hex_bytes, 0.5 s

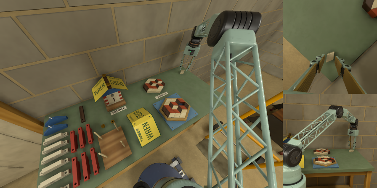R 462 605 868, 0 100 0, -91 0 41, 46. Base. Camera 671, 0 77 64, 100 0 0

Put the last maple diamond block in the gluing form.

80880C92C800800800DB2800800800
